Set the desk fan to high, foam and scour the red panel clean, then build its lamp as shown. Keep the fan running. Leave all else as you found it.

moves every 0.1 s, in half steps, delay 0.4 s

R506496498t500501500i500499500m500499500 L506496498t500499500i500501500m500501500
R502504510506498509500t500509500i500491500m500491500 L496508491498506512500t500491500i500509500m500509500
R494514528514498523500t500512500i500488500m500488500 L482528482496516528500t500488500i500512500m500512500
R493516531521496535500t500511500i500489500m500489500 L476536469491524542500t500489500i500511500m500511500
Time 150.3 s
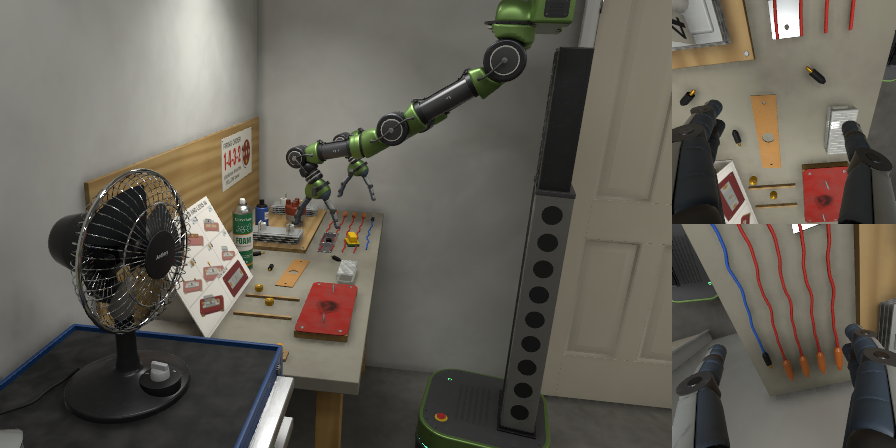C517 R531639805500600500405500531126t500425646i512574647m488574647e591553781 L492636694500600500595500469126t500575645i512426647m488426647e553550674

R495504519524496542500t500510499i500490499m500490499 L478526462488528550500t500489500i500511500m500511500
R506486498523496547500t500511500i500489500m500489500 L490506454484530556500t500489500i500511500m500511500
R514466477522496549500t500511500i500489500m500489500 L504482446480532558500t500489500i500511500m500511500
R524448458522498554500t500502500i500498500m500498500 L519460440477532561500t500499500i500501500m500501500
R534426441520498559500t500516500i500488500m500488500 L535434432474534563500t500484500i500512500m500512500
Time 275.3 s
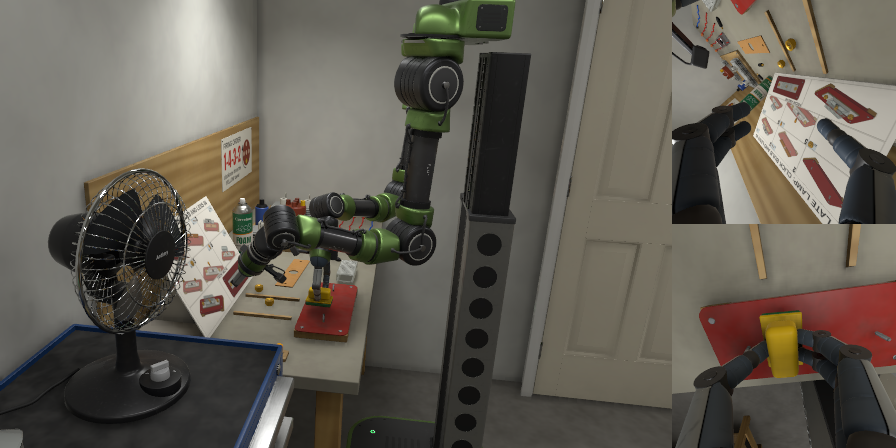C517 R497652587500600501517499599024t500479644i512519646m488519646e562604663 L455626561480550584439561449074t500546645i512455647m488455647e553604561

R470490652504528499500
R476494653504528499500
R483496656504528499500
R489498657504530499500
R497498657504530499500
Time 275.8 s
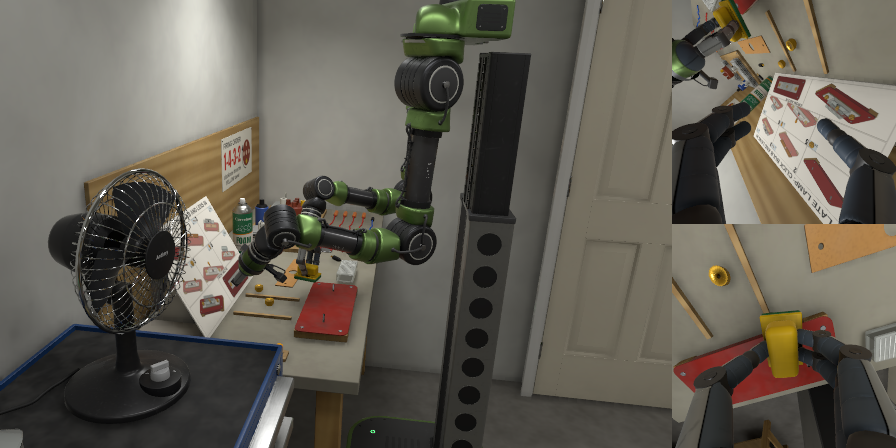C517 R488648620501600502539498592024t500479644i512519646m488519646e570604672 L455626562480550584439561449074t500546645i512455647m488455647e553604561

R506500658504528499500
R514500656502528500500
R522502657502528500500
R532502655502530502500
R539504653502530502500
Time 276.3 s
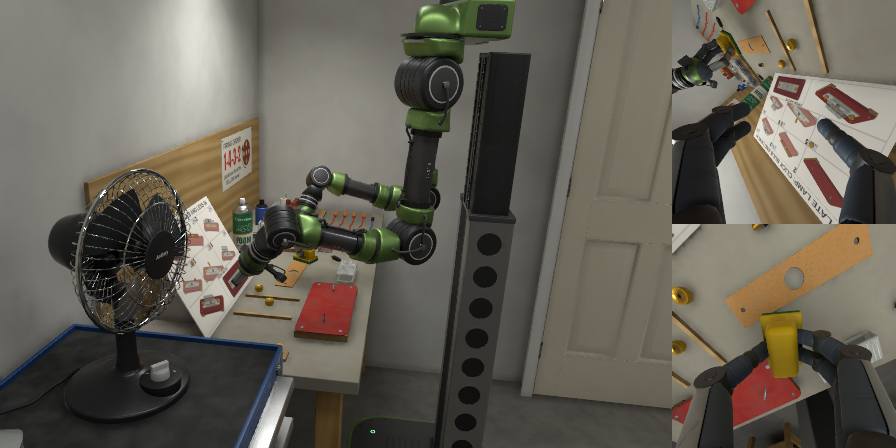C517 R485647654503600502558496581023t500479644i512519646m488519646e578604673 L455626562480550584439561449074t500546645i512455647m488455647e553604561

R549506649502530500500
R557506648502530500500
R564508645502532500500
R572510641502534502500
R577514636500534502500
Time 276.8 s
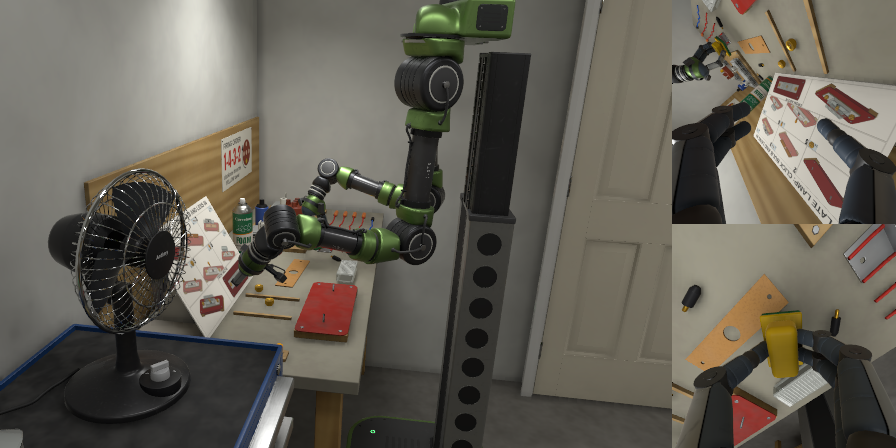C517 R491648688503600502575497566023t500479644i512519646m488519646e582603668 L455626562480550584439561449074t500546645i512455647m488455647e553604561

R582516633500534502500
R588520630500536502500
R591524625502538502500
R588538611502536502500
R578550591502532502500
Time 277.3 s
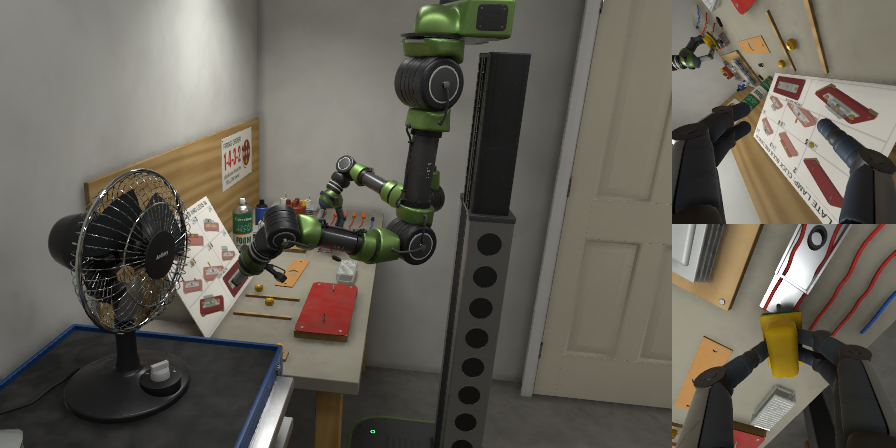C517 R506650719502600500589498546023t500479644i512519646m488519646e578603663 L455626562480550584439561449074t500546645i512455647m488455647e553604561

R552560557502522502500
R526558528
R507542507
hold
hold
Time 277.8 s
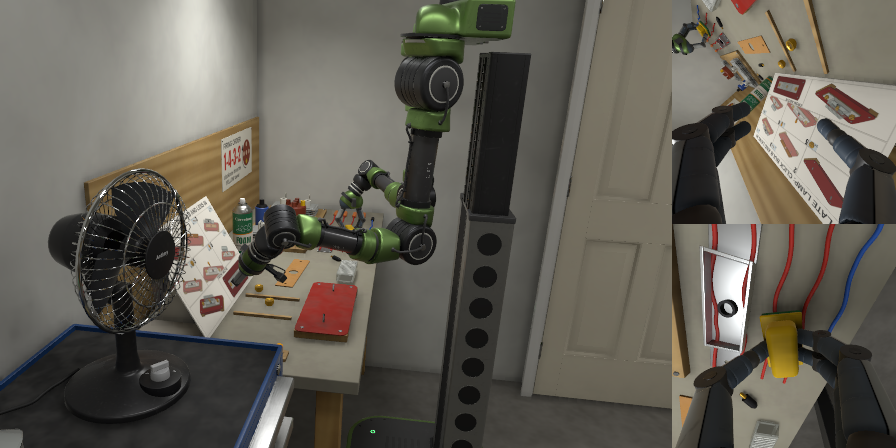C517 R523657742500600499597500523023t500479644i512519646m488519646e572604666 L455626562480550584439561449074t500546645i512455647m488455647e553604561

R502500500
hold
hold
hold
hold
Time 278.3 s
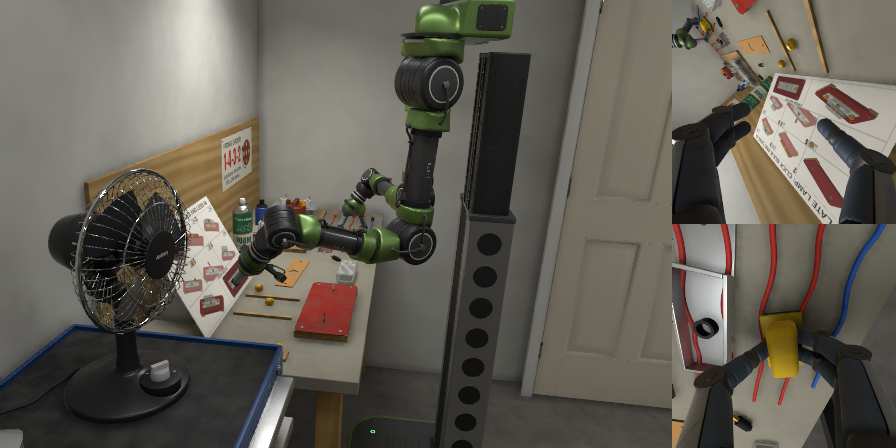C517 R526665745500600500598500518023t500479644i512519646m488519646e572604667 L455626562480550584439561449074t500546645i512455647m488455647e553604561

R500498502
hold
hold
hold
hold
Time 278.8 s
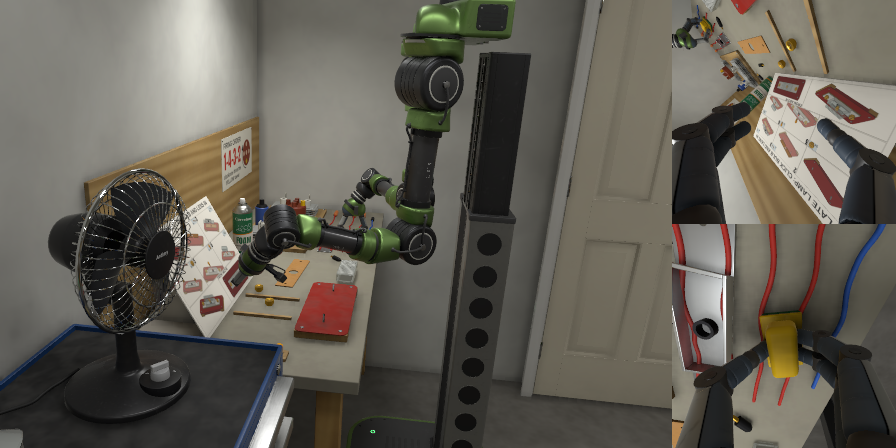C517 R526665745500600501598500518023t500479644i512519646m488519646e572604667 L455626562480550584439561449074t500546645i512455647m488455647e553604561

hold
hold
hold
hold
hold
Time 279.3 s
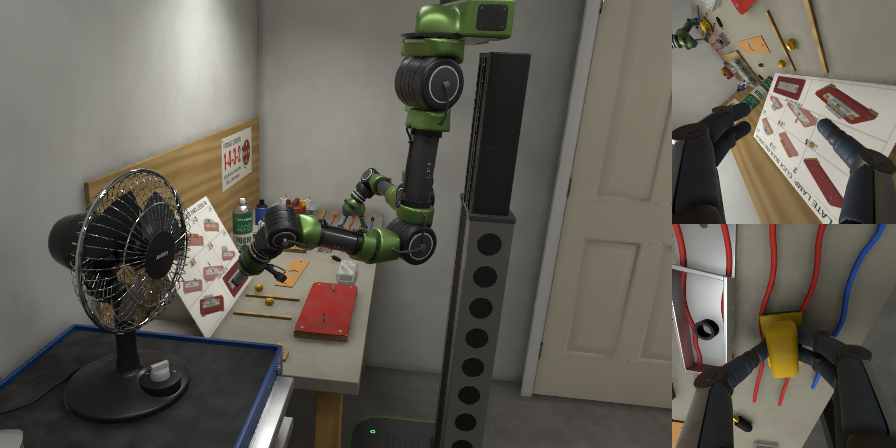C517 R526665746500600500598500518023t500479644i512519646m488519646e572604667 L455626562480550584439561449074t500546645i512455647m488455647e553604561

hold
hold
hold
hold
hold
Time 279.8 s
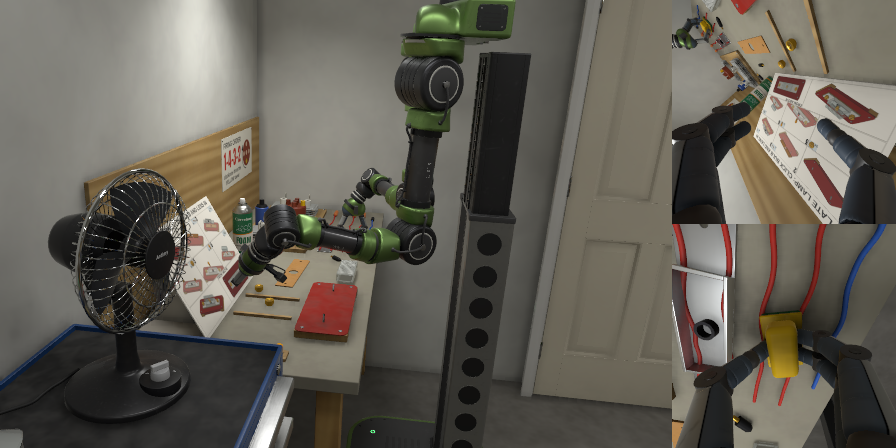C517 R526665746500600501598500518023t500479644i512519646m488519646e572604667 L455626562480550584439561449074t500546645i512455647m488455647e553604561

hold
hold
hold
hold
hold
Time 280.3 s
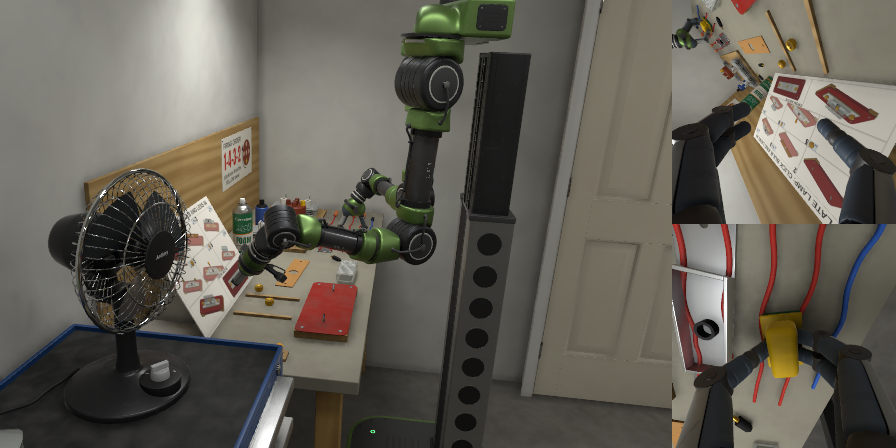C517 R526665746500600501598500518023t500479644i512519646m488519646e572604667 L455626562480550584439561449074t500546645i512455647m488455647e553604561

hold
hold
hold
hold
hold
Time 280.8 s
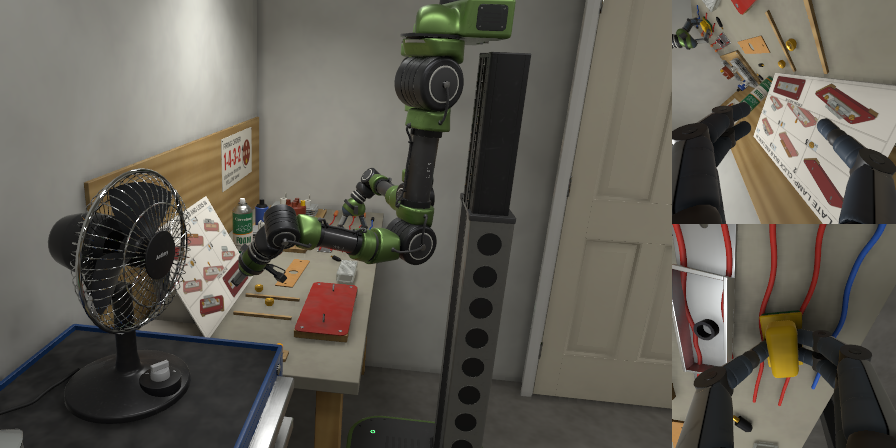C517 R526665746500600501598500518023t500479644i512519646m488519646e572604667 L455626562480550584439561449074t500546645i512455647m488455647e553604561

hold
hold
hold
hold
hold
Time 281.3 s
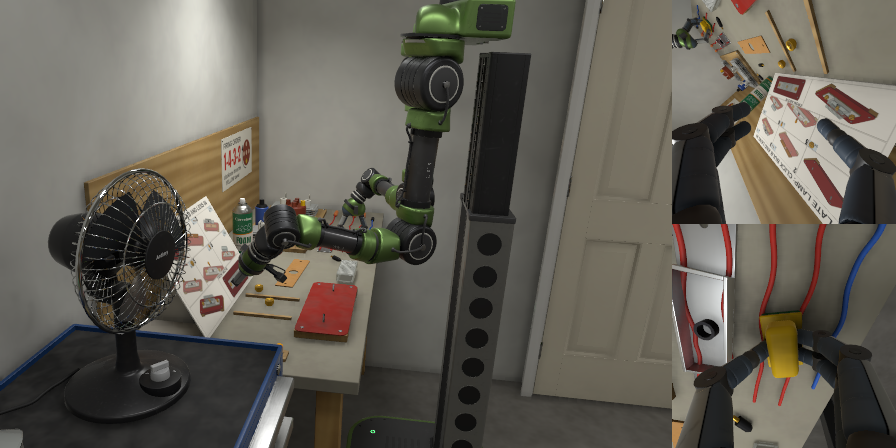C517 R526665746500600501598500518023t500479644i512519646m488519646e572604667 L455626562480550584439561449074t500546645i512455647m488455647e553604561

hold
hold
hold
hold
hold
